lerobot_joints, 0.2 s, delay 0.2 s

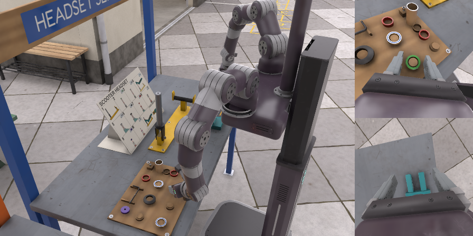R joints 38 40 57 65 -95 17 -45, 373 -513 121, 7 -43 -90, -99 -17 0, 94. L joints 82 74 42 78 75 45 -19, 233 332 28, 63 -44 -64, -58 -81 0, 54. Torso joints 826. Base. Camera -263 1145 1008, 43 -71 -55, -86 -51 -1
{"right_j1.pos": 37.5, "right_j2.pos": 40.5, "right_j3.pos": 56.6, "right_j4.pos": 64.7, "right_j5.pos": -94.7, "right_j6.pos": 17.4, "right_j7.pos": -45.3, "right_grip.pos": 100, "left_j1.pos": 82.3, "left_j2.pos": 74.4, "left_j3.pos": 42.3, "left_j4.pos": 78.2, "left_j5.pos": 75.2, "left_j6.pos": 44.7, "left_j7.pos": -19.1, "left_grip.pos": 58, "t1.pos": 826.3, "forward.pos": 0.0, "left.pos": 0.0, "turn_left.pos": 0.0}

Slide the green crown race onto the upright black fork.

{"right_j1.pos": 37.5, "right_j2.pos": 40.5, "right_j3.pos": 56.6, "right_j4.pos": 64.7, "right_j5.pos": -94.7, "right_j6.pos": 17.4, "right_j7.pos": -45.3, "right_grip.pos": 100, "left_j1.pos": 82.4, "left_j2.pos": 75.2, "left_j3.pos": 42.0, "left_j4.pos": 77.4, "left_j5.pos": 75.0, "left_j6.pos": 44.6, "left_j7.pos": -18.8, "left_grip.pos": 52, "t1.pos": 826.3, "forward.pos": -0.2, "left.pos": 0.0, "turn_left.pos": 0.0}
